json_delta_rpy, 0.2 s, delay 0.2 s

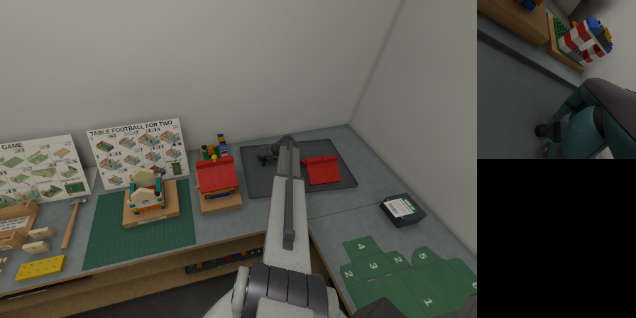R 604 -467 36, 13 -22 -97, 86 51 0, 12, tips 15 26 121, 15 69 123, 7 36 86, -9 32 78, -18 32 70. Base. Head -36 46. Camera 19 123 912, 56 -40 -72, -58 -81 0

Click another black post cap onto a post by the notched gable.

{"arm": {"position": {"x": -0.1, "y": -0.4, "z": -4.9}, "grip": 0.01, "thumb": {"thumb_x": 0.5, "thumb_y": 6.6, "thumb_z": 0.5}, "index": {"index_x": 1.1, "index_y": -7.5, "index_z": -0.5}}}
